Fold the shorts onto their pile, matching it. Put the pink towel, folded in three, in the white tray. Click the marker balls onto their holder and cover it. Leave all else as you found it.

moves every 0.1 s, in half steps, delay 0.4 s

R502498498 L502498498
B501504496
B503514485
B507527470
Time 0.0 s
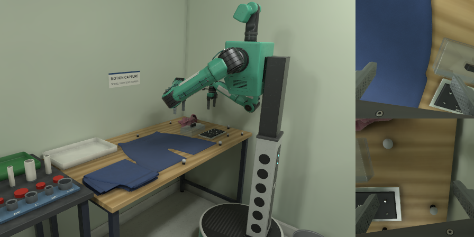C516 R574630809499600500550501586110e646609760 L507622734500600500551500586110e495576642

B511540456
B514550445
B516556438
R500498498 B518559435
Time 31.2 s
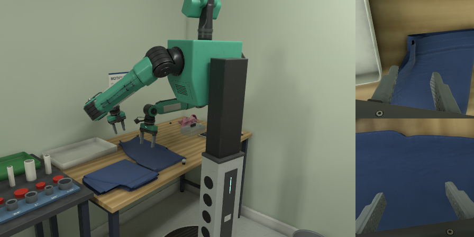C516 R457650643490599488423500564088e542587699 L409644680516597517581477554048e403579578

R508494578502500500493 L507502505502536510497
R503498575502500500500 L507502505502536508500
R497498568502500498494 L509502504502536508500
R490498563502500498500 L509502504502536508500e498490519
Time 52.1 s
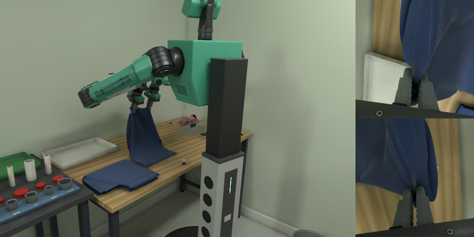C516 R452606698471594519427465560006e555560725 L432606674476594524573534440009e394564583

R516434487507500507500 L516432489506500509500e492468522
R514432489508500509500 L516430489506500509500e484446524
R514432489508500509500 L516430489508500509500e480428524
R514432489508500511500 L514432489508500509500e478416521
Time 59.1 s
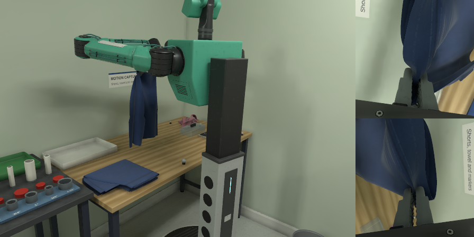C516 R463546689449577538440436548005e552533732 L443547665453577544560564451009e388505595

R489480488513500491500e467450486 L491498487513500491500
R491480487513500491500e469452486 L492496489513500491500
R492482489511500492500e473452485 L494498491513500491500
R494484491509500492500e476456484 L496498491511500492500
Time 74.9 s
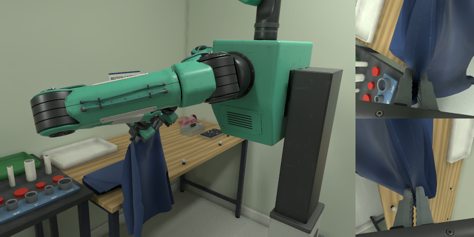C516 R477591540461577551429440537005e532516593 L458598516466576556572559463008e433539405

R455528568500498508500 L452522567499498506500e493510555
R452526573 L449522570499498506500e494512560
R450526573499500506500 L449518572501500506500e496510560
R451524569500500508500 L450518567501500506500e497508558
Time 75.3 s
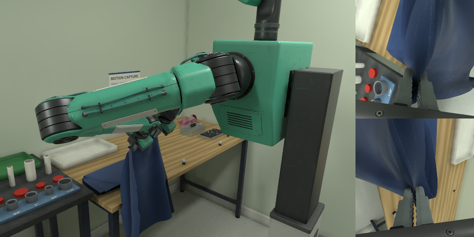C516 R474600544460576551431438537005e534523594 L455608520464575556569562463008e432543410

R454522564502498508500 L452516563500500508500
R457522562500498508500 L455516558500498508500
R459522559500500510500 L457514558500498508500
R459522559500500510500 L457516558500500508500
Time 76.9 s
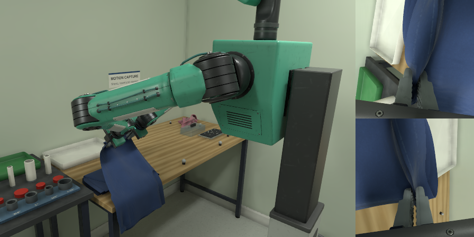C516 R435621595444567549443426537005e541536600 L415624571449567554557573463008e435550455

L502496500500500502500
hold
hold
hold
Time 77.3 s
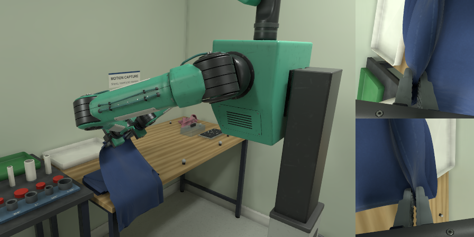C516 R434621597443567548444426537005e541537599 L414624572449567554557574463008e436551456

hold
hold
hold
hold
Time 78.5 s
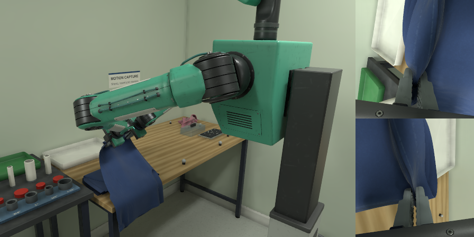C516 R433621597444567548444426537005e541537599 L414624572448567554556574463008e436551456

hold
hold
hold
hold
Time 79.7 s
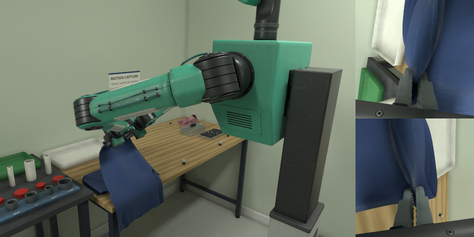C516 R433621597444567548444426537005e541537599 L414624572448567554556574463008e436551456

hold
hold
R498496509500500502500 L495496507500500502500
R489496517501500504500 L487494515501500504500
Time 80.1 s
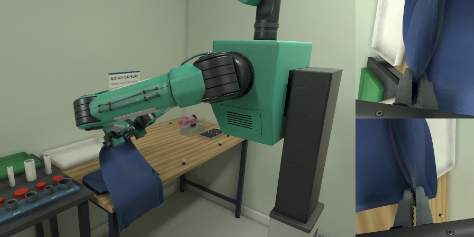C516 R433621597444567548444426537005e541537599 L414624572448567554556574463008e436551456

R481496528501500504500 L479490527501500506500
R474494534501500506500 L474488534501500506500
R471490539500502508500e487506484 L469486537502500508500e513494542
R470490541500502508500 L467484537502500508500
R468486541502500508500 L465482538502500508500
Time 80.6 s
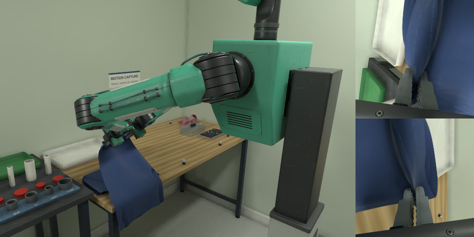C516 R432621598443566548445425537005e541538599 L412624574448566554556574463008e436551458

R467488539501500506500 L465480538500498508500
R467486539502500508500 L465478538500498508500
R467484539502500508500 L466478535502500508500
R469482539502500508500 L466478535502500510500
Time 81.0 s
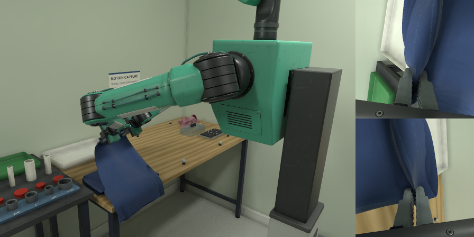C516 R426620605440564549448423537005e539539597 L407622581445563554553577463008e439550465

R469480537502500508500 L466476533502500510500
R472480532504502507500 L469476531502500508500
R475480528503502505500 L475478526503500505500
R483484518501500506500 L481480516
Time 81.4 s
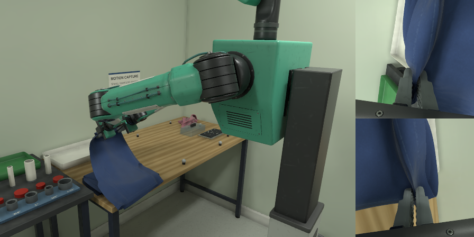C516 R417618615437561548452420536005e536541593 L398618590441560554548580464008e442549474

R490486512501500504500 L487484509501500504500
R497492507 L495490505
hold
hold
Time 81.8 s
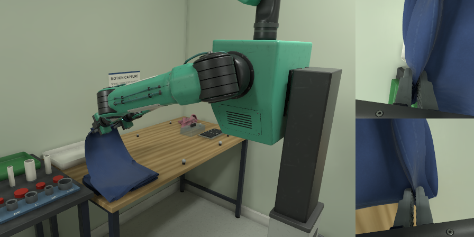C516 R410614622434557549455418535005e532543588 L391614598438557555544582465008e447549482

L503496495
hold
hold
hold
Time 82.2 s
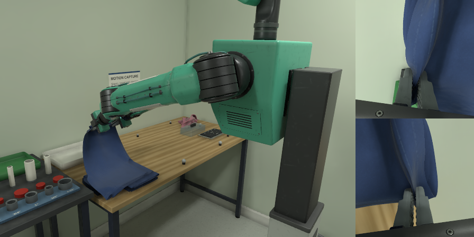C516 R408613624433556549456417535005e531544586 L388613600438556555543583465008e448548485

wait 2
R503488504502500502500 L498488502500500502500
R498480509503500504500 L495482505503500504500
R496478511 L493478507
R496478509503502504500 L493478507501500504500
R498476509 L492476510501498504500
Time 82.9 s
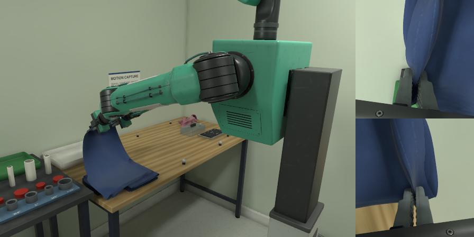C516 R408613624433556549456417535005e531544586 L388613599438556555543583465008e448548485

R498478509503500504500 L495478507
R501484506 L498486502502500502500
Le509498514
L503498495500500502500
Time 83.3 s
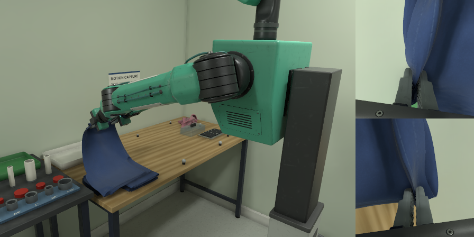C516 R406610626432554550458416534005e530543585 L386609602437554556542584466008e449547487

R505496497
hold
hold
hold
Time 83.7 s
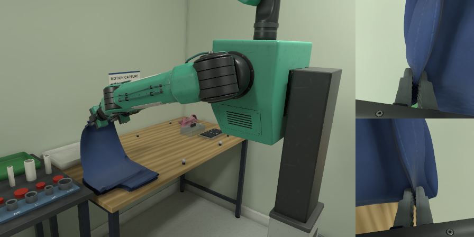C516 R405607628431553550459415533005e530543585 L385607603436553556541585467008e450546489

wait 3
R516496491e501494506 L514496489
R527496480e511484522 L525496481
R539496472 L535496472
R546498464 L544498467
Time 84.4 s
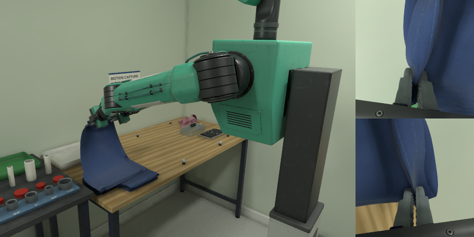C516 R405607628431553550459415533005e529543585 L385607603436553556541585467008e450545489

R551498461500502498500 L551498461
R553498459 L555500460
R552500457 L553502461
R552502457e525494523 L553504461e483500467
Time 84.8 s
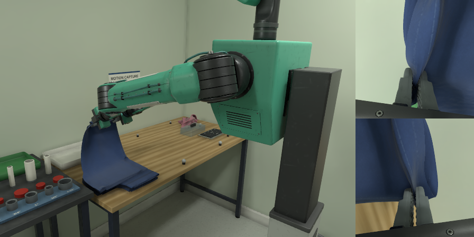C516 R410607624431552551459415533005e533539591 L390607599436553556541585467008e446545484

R551504459502500502500e522496520 L553504461
R549506459e520502516 L553506461501502504500
R549510459503500504500e524510516 L551512461503502504500
R549516459503500504500e521516512 L549518459503500504500
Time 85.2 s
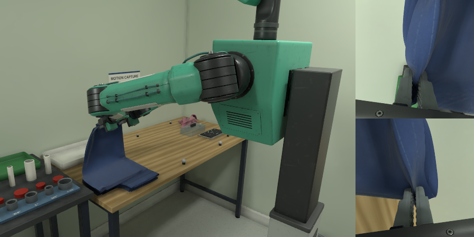C516 R421607615432553551459415534005e541536600 L401607591436552556541585467008e441545473

R549522459503500504500e518520509 L549522461503500504500
R549526461505500503500e518526507 L550526463503500504500
R548526464505500505500e513526503 L548530464503500505500
R546528464 L544528465503500505500
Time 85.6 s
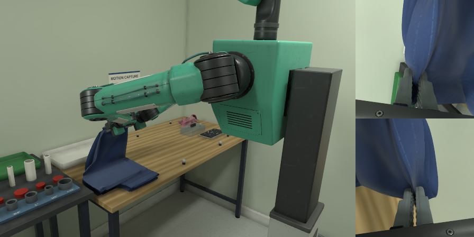C516 R431610607431551552460414532005e547535605 L411609583435551557539586468008e438546466

R544530467503500505500 L542530467503500505500
R542530467505500505500 L542530467505500505500
R540534467505500505500 L542536467505500505500
R539536470505502505500 L538538468506500507500
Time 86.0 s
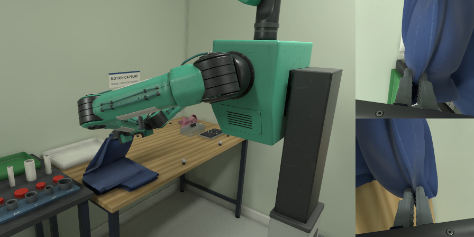C516 R441615599430548553463412530005e551539607 L421616575434547558537588470008e437551460

R539542470506502507500e506540489 L539540470504500507500
R539544470506500507500e503538487 L537542472503500505500
R535544472505500505500e503538485 L535544472505500505500
R532544475505500505500e503542483 L532546475506500507500
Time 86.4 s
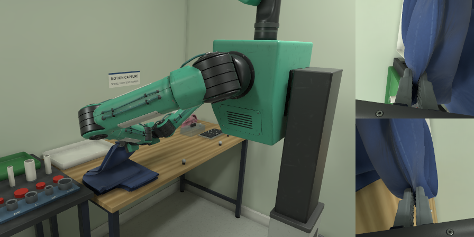C516 R450623593428544554466410528005e554546607 L430623568432543559534590473008e439558456

R530548476505500505500e502542481 L530548476504500507500e521534504
R530550478505500505500e502544479 L528550478503500505500e521532504
R527550480505500505500e503544477 L526550478505500505500e523534503
R525552481503500505500e503544475 L525552481503500505500
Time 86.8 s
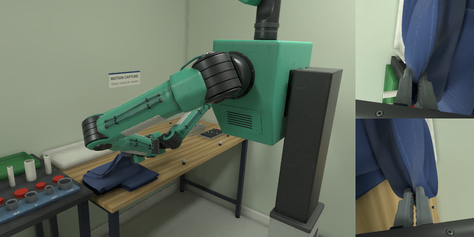C516 R457632587427539556470408525005e556554605 L437632562430539561530592476008e442566453

R521548483503500505500e501540473 L521548483503500505500
R518542486503500504500e499534476 L516542487503500505500
R514534491503500504500 L512534489
R511524494 L509522492
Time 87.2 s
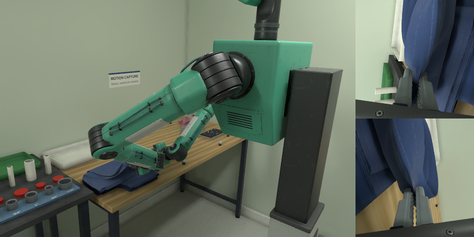C516 R463644582425535557473406522005e557563601 L443644558429534562526594478008e446573453

L503510495
hold
hold
R502498500
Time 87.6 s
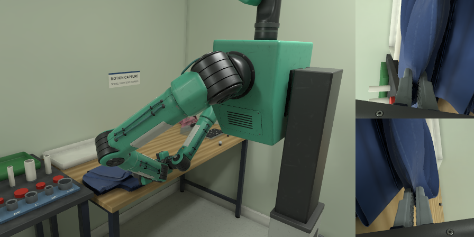C516 R466652580424531557476405520005e557571596 L446652556428531562524595480008e451579454

hold
hold
hold
R500500500 L500498498
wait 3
R502494500502500500515 L500496500502500502512
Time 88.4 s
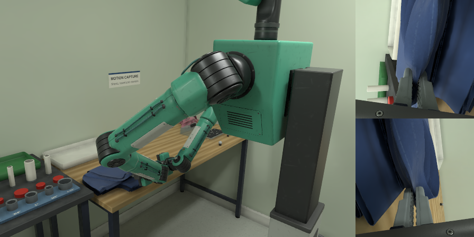C516 R466653580424531557476405520005e557572595 L446653555428531562524595480008e452580454

R502492500502500500535 L500494500502500502532
R500490500 L500490500
R500486500500500500520 L500486500500500500518
R502488500 L502488500
R505492495 L507492494
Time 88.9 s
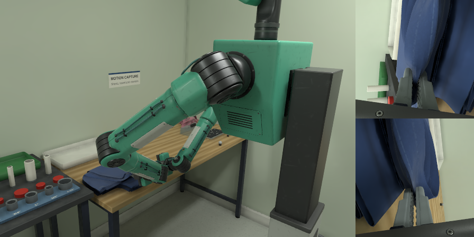C516 R466653580424531557476405520009e557572595 L446653556428531562524595480011e452580454

R514496489 L514494489
R521496483 L521496483
R528498476e504504499 L528498478
R531498473e504504499 L534498475
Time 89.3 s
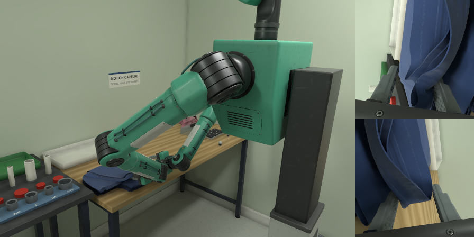C516 R466651580424531557476405519050e557571596 L446651556428530563524595481050e451580453

R535496470e506508499 L535498472
R537496472 L537496470
R537494470e523518502 L539494470e502504491
R537490470e533524501 L537490470
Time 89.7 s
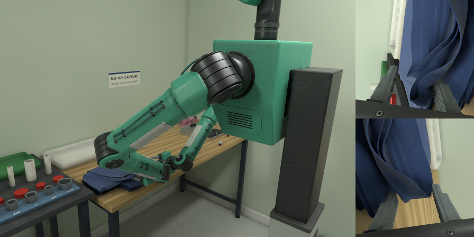C516 R469651577424531557475405519050e559571596 L449651552428531562524595481050e451580451

R535484472 L534484475
R530482478 L530482478
R521480482 L523480483
R516480487 L516482487
